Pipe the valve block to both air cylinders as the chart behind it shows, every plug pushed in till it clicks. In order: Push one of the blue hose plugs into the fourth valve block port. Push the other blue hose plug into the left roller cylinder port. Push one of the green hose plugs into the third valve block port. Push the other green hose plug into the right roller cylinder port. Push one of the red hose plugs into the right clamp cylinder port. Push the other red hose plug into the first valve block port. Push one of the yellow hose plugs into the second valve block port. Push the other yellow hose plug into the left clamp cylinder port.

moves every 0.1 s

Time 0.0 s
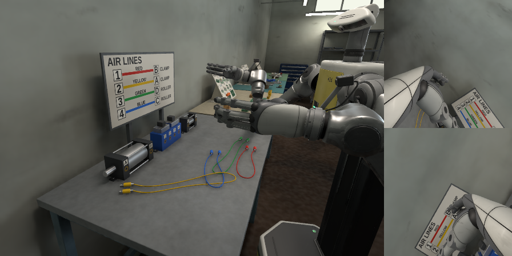C520 R533522534417483448447497585104t509490633i525612635m507613635r489613631e617601581 L530529376457498590590500543104t509510633i525388635m507387635r489387631e639593340

R501499501 L501499501
R501497501 L501496501
R502490501e499491500 L502489501e499490500
R502481501e500482500 L502480501e499482500
R502475501e499477500 L502475501e498477500
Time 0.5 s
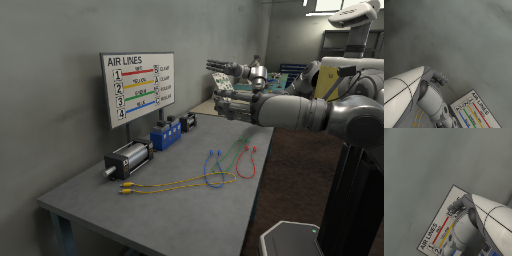C520 R533516534417483448447497585104t509490633i525612635m507613635r489613631e617597581 L530523376457498590590499543104t509510633i525388635m507387635r489387631e638589339

R502475501e497477500 L502474501e497477499
R501477501e498479500 L501476501e498478499
R501483501e504483499 L501483501e501482502
Re506491500 Le502490503
hold
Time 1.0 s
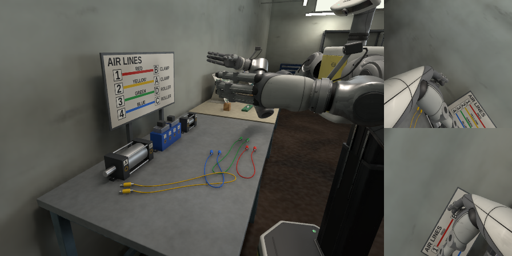C520 R533508534417483448447497585104t509490633i525612635m507613635r489613631e617587581 L530515376457498590590499543104t509510633i525388635m507387635r489387631e639579340

hold
hold
hold
B500499499
B496492491
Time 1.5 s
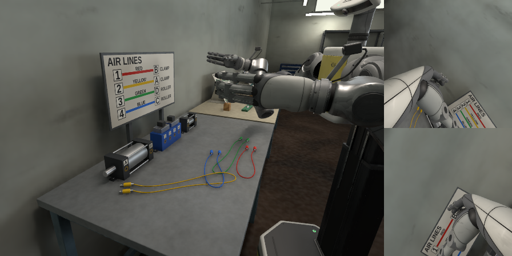C520 R533508534416483448448497585104t509490633i525612635m507613635r489613631e618587581 L529515376458498591591499542104t509510633i525388635m507387635r489387631e639579340

B488481476
B480468461
B474458450
B471453444
B471453443
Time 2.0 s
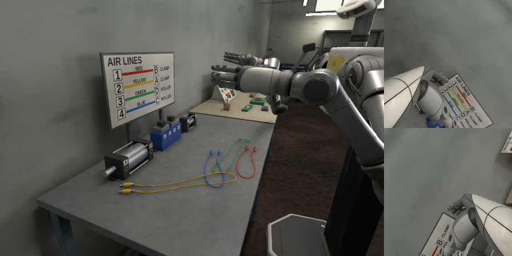C520 R563508575409482463463497593104t509490633i525612635m507613635r489613631e650587604 L533514420474498596596500526104t509510633i525388635m507387635r489387631e634579361

B474458448
B479467459
B487479473
hold
hold
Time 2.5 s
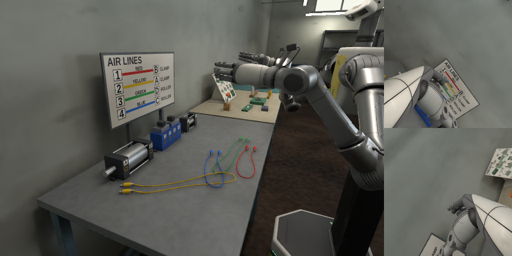C520 R584508596405483472472497596104t509490633i525612635m507613635r489613631e678587618 L538514445484498599599500516104t509510633i525388635m507387635r489387631e632579380

hold
hold
hold
hold
hold
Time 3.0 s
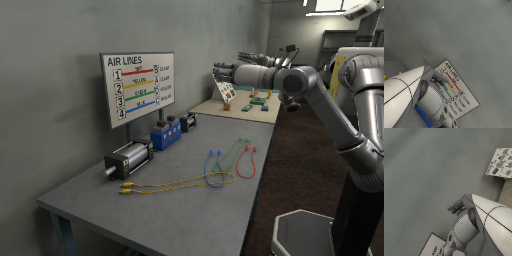C520 R584508596405483472473497596104t509490633i525612635m507613635r489613631e678587618 L537515445484498599599500516104t509510633i525388635m507387635r489387631e632579380

hold
hold
hold
hold
Li498500500m499510500r500504501
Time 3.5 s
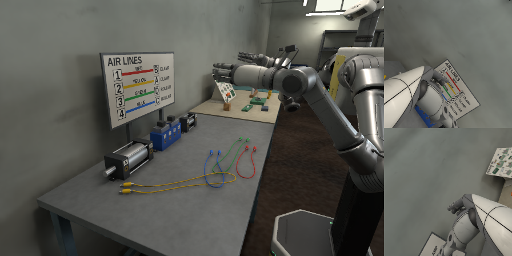C520 R583508595405483472473497596104t509490633i525612635m507613635r489613631e677587618 L537515444484498599599499516104t509510633i525388635m506388635r489387631e632579380

Li495500500m498537491r499525499
Li493500500m499559467r499561478
Li494500500m501550450r500563450
Lm501526460r502539445
Lr502510463
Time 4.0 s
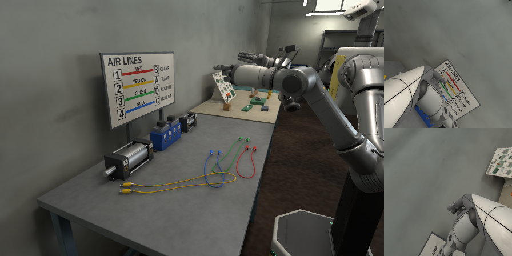C520 R583508595405483472473497596104t509490633i525612635m507613635r489613631e677587618 L537515444484498599599499516074t509510633i517388634m506452586r489457580e632579380

Lm501502493r501501489
Lm501501495r500500495
Lt500498501i499502501
L501512504496501500500t501494501i499508501m500500498r500499498
L500532510491504500500t501491501i499512501
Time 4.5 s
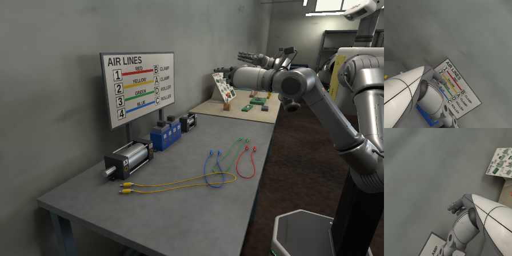C520 R583508595405483472473497596104t509490633i525612635m507613635r489613631e677587618 L537519446485502599599500515067t509507634i516395636m507453580r489457571e632579380

L499545514487505500500t501490500i500510500
L498549514486505500500i500505499
L498549514485506500500i500505499
L499549514485506499500t500498498i500508496
L499548515485505499500t501494499i500510493
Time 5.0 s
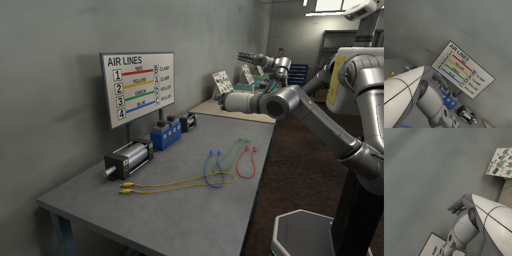C520 R583508595405483472473497596104t509490633i525612635m507613635r489613631e677587618 L535547453496527596600502504050t511497634i516408633m507453580r489456572e636579378

L498548515486505500500t502491496i500510490
L498548515486506500500t502490493i500509492
L498548515485506499500t503490490i501509495e493502504
L498548515485505500500t502490492i501510498
L499549515485505500500t502490495i501506499
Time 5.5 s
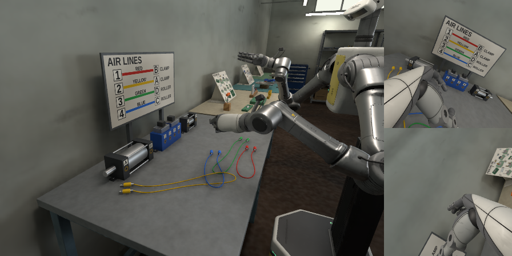C520 R583508595405483472473497596104t509490633i525612635m507613635r489613631e677587618 L534575461505551586600502493026t514481623i517424624m507453580r489456572e634580380

L499549515485505500500t502492499i501505500
L498548516486505500500t501494500i501505500
L499535512489504500500t501496500
L501515505t501495500
Lt501496500
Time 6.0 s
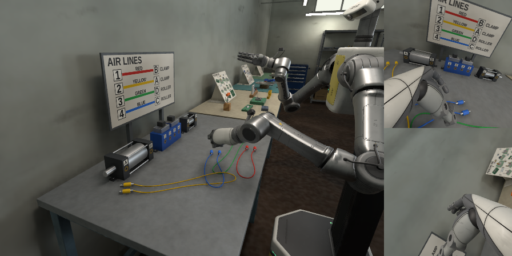C520 R583508595405483472473497596104t509490633i525612635m507613635r489613631e677587618 L534594466511566575599500486014t516472622i518430623m507453580r489456572e630581383

Lt500498499i500503499r500500499
Lt500493498i501508497m500500497r500500497
L501499501t500498500i500501500m500499500r500500499
Lt500500501i499497501m500500501r500500501
L502498502i499495502
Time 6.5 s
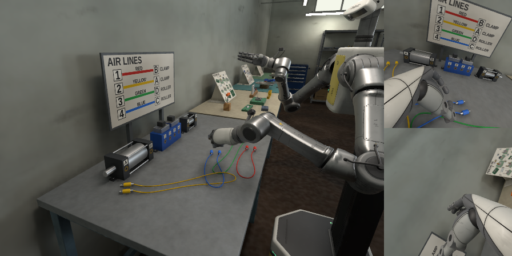C520 R583508595405483472473497596104t509490633i525612635m507613635r489613631e677587618 L534594466511566575599500486010t517468622i518431623m507453580r489456571e630582383

hold
hold
hold
L504514517494499500500
L506530533488498501500
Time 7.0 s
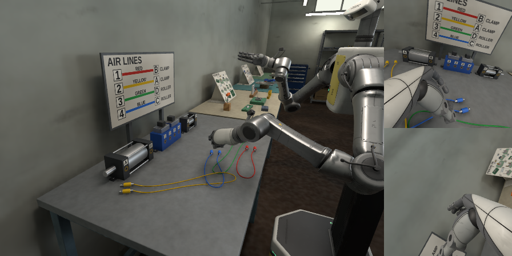C520 R583508595405483472473497596104t509490633i525612635m507613635r489613631e677587618 L535598470510570571599499487011t516469622i518430624m507453580r489456571e630583385

L507535540485498502500
L507532538486498502500
L506520524491498502500
L503506508
hold
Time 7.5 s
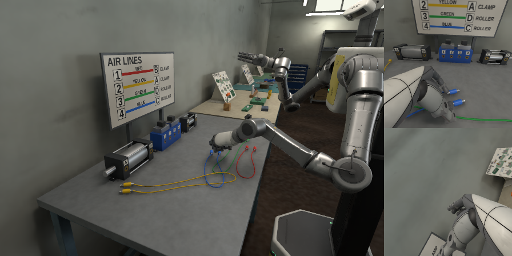C520 R583508595405483472473497596104t509490633i525612635m507613635r489613631e677587618 L537610482506581559599500490011t516469622i518430624m507453580r489456571e628593398

hold
hold
L501499501
L502502504
L502508509
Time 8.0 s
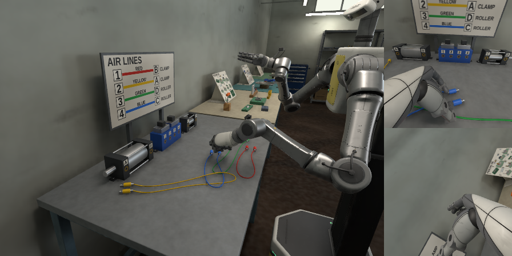C520 R583508595405483472473497596104t509490633i525612635m507613635r489613631e677587618 L537611483506581559599500489011t516469622i518430624m507453580r489456571e628593398

L502512512
L502512514
L502512513
L502511510
L503510507
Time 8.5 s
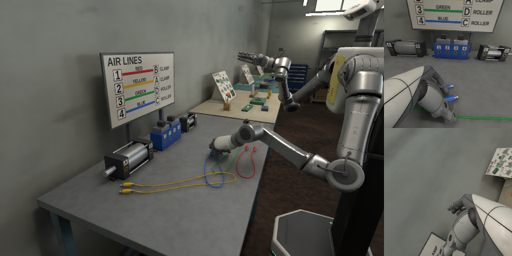C520 R583508595405483472473497596104t509490633i525612635m507613635r489613631e677587618 L538618490506581559599500489011t516469622i518430624m507453580r489456571e629598404

L503509503
L503507501
L502506500
L501504500
hold
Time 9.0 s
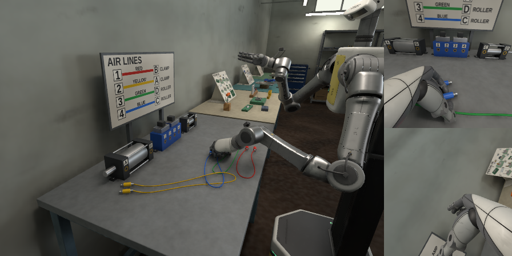C520 R583508595405483472473497596104t509490633i525612635m507613635r489613631e677587618 L538621490506581559599501489011t517469622i518430624m507453580r489456571e630599405

hold
hold
Lt500499500i500502500
L499501499t501496500i501505500
hold
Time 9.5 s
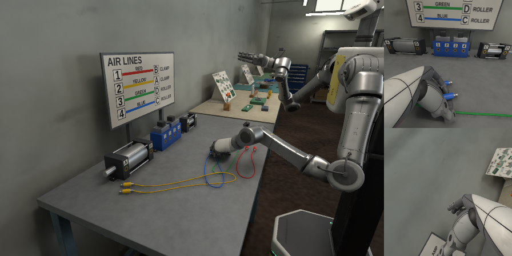C520 R583508596405483472473497596104t509490633i525612635m507613635r489613631e677587618 L538621490506581559599500489008t517467622i519432624m507453580r489456571e630599405

L499501499i500505500
Lt500496501i500505500
L499501500i500505500
Lt501496500i501505500
L500501500t500494498i501506497r500500499
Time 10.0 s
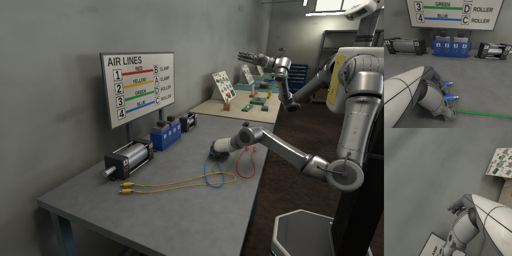C520 R583508595405483472473497596104t509490633i525612635m507613635r489613631e677587618 L537621490506581559599500489003t517465622i519437624m507453580r489456571e630599406

Lt502482494i504517491m500500497r500500497
L501500500t503472488i505525483
L501496499t503471486i502526481m500500496r500500497
L500491500500499500500t503471486i496523485m500500497r500500497
L497482505501494500500t503476489i502521487m500500497r500500497
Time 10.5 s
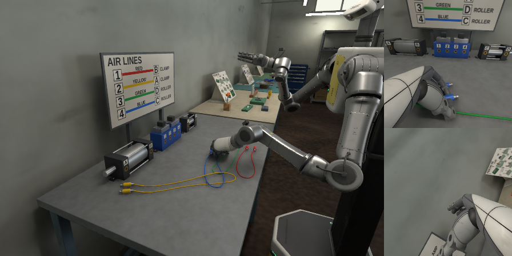C520 R583508595405483472473497596104t509490633i525612635m507613635r489613631e677587618 L537619490505581559600500491000t517463622i520440623m507453575r489456567e629599405

L493475510501490500500t502481493i502517491m500500497r500500497
L489477515503486501500t501485494i502514493m500500497r500499497
L486483518505483502500t502481493i503516491m500500497r500499497
L485488520505481502500t502478491i503519489m500500497r500499497
L485488521506481502500t503476489i504521486m500500497r500499497
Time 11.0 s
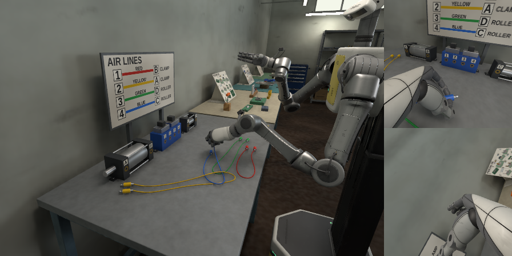C520 R583508595405483472473497596104t509490633i525612635m507613635r489613631e677587618 L529609499486576564598501520001t517464622i519440623m507453571r489455562e629606424

L485489521506482502500t503473487i505524484m500499497
L484489521506481502500t504470485i506526482r500499499e498508551
L484491521505481500500t503471486e490502541
L484493522504481498500t503471486m500499499e480496530
L482497522503482496500t503471486e471491524
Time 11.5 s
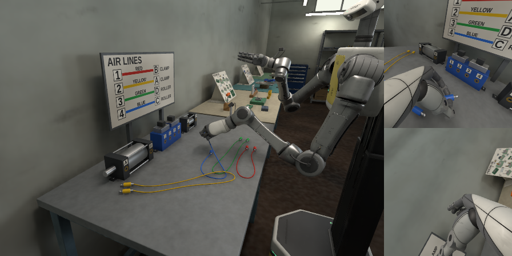C520 R583508596405483473473497596104t509490633i525612635m507613635r489613631e677587618 L519604511465570562585497552001t517463622i519440623m507452568r489454561e625609446

L481500522502482493500t503471486e465487522
L481502522501483491500t503471486e461483522
L481502522501483490500t503471486e460479523
L482503521501484490500t503471486e460476524
L482503521500484490500t503471486e462474527
